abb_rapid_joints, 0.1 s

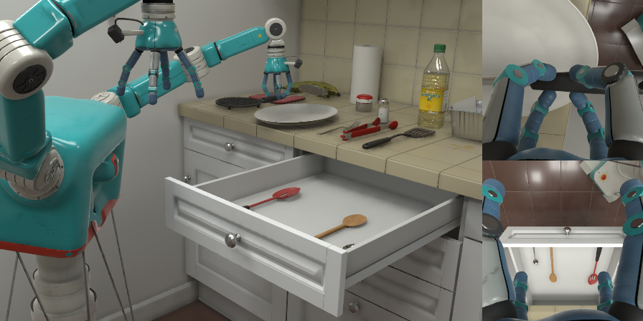R joints 169 78 -118 89 140 -116 -49, 339 -318 1167, 0 0 -100, 0 100 0, 126, tips 0 -73 123, 72 0 123, 0 72 123, -72 0 123. L joints 113 65 -81 37 -81 108 -87, 580 488 1016, 7 -1 -100, 10 -99 2, 24, tips 0 18 121, 18 0 122, 0 -19 122, -20 0 121. Torso joints 255. Camera 523 -1318 1347, -3 95 -30, 100 4 2
T_ROB_R: MoveAbsJ [168.5,78.0,-117.8,89.0,139.6,-115.5,-48.8], vmax, fine, tool0;
T_ROB_R: g_MoveTo 126.1;
T_ROB_R: Set_thumb [0.0,-72.6,123.2];
T_ROB_R: Set_index [72.4,0.0,123.3];
T_ROB_R: Set_middle [0.0,72.4,123.3];
T_ROB_R: Set_ring [-72.4,0.0,123.3];
T_ROB_L: MoveAbsJ [113.1,65.0,-81.4,36.9,-80.8,108.1,-86.6], vmax, fine, tool0;
T_ROB_L: g_MoveTo 23.8;
T_ROB_L: Set_thumb [0.0,18.3,121.3];
T_ROB_L: Set_index [17.8,0.0,122.1];
T_ROB_L: Set_middle [0.0,-18.9,121.7];
T_ROB_L: Set_ring [-19.7,0.0,121.2];
Set_torso [255.1];

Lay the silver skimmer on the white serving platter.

T_ROB_R: Set_middle [0.0,72.3,123.3];
T_ROB_L: MoveAbsJ [110.6,61.7,-82.4,27.2,-82.4,105.8,-93.8], vmax, fine, tool0;
T_ROB_L: g_MoveTo 8.9;
T_ROB_L: Set_thumb [0.0,-2.4,107.7];
T_ROB_L: Set_index [-13.1,0.0,98.2];
T_ROB_L: Set_middle [0.0,11.6,99.2];
T_ROB_L: Set_ring [12.7,0.0,98.9];
